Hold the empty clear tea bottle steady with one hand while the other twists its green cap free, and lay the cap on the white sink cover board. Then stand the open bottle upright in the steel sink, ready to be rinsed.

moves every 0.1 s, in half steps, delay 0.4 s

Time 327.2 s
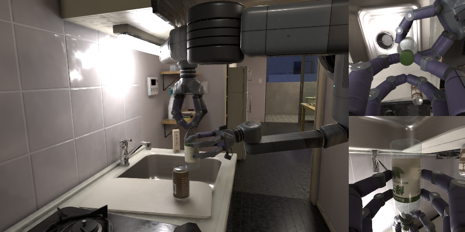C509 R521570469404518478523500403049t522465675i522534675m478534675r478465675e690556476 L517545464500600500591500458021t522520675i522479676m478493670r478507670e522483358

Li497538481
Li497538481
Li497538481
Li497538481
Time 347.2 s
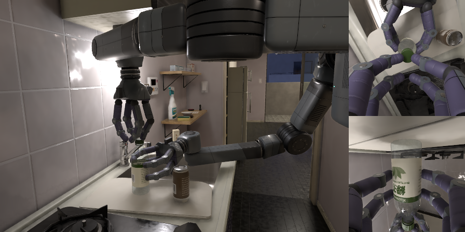C509 R474574429432513428573500432049t522466675i522535675m478535676r478466674e625565477 L470546424500600500579500439013t522517675i522484674m478487674r478514674e520484331

L500504500m500498500
L500508500m500498500r500501500
L500510500500500500500i500498501r500502501
L500514500t500501500i500497501
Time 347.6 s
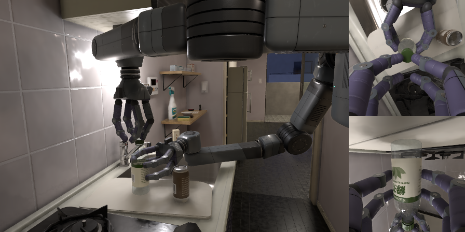C509 R474574429432513428573500432049t522466675i522535675m478535676r478466675e625565477 L470545424500600500579500439015t522517675i522484675m478484675r478517675e520484331

L499516498
L499518498
Lt500499500i500498502m500502500r500499500
L502520499r500498500
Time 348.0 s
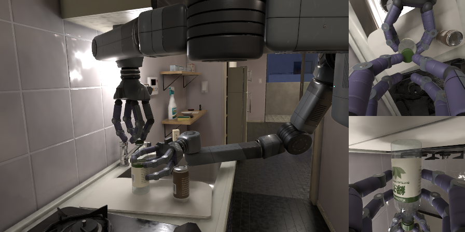C509 R474574429432513428573500432049t522466675i522535675m478535676r478466675e625565476 L470546424500600500579500439015t522519676i522484674m478482675r478518675e520484331

Lt500498500i500499502m500503500r500497499
hold
Li500498502m500501500r500499500
L499520498t500499500r500501500
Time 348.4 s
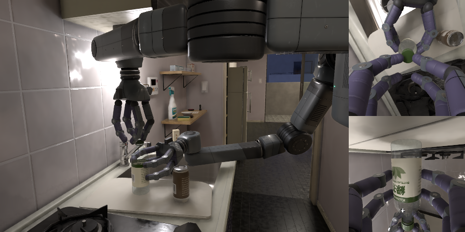C509 R474574429432513428573500432049t522466675i522535675m478535676r478466675e625565476 L470546424500600501579500439015t522519675i522484673m478482675r478519676e520484331

Lm500499500
hold
hold
L499528498
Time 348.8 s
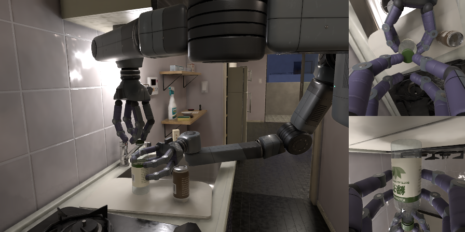C509 R474574429432513428573500432049t522466675i522535675m478534676r478466675e625565476 L470546424500600501579501439015t522519675i522484673m478484675r478517675e520485330

L499536498t500496499i500503501m500505499r500495499
L501540497t500490497i500510498m500512496r500488496
L500544496t500485495i500517495m500520492r500480492
L498546496t500484494i500519494m500518492r500482492
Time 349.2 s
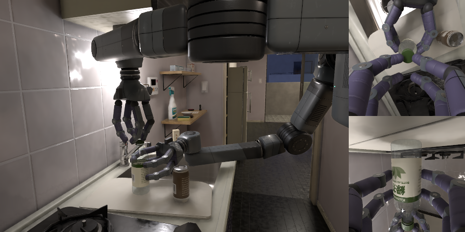C509 R474574429432513428573500432049t522466675i522535675m478534676r478466675e625565476 L470546424500600502579501439015t522519675i522484673m478483675r478517675e520485330

Lm500512494r500488494
hold
hold
hold
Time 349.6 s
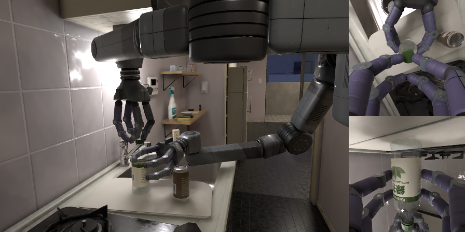C509 R475574429432513428573500432050t522466675i522535675m478534676r478465675e625565476 L470546424501600503579501439014t522518675i522485673m478493672r478508672e520485330

R497500499
hold
L500546496t500480492i500525490m500517491r500483491
L499552494t500475489i500531485m500523486r500476486
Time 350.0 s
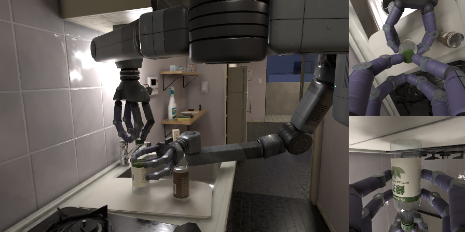C509 R475574429432513428573500432050t522465675i522535675m478534676r478465675e625565476 L470546424501600503579501439014t522518674i522485673m478493672r478508672e520485330

L499558492i500532485m500524486
L499562492
L497566493
L498566495
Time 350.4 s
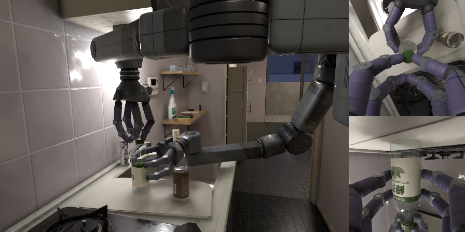C509 R475574429432513428573500432050t522465675i522535675m478534676r478465675e625565476 L470546424501600503579501439014t522518674i522485673m478493672r478507672e520485330

hold
hold
hold
hold
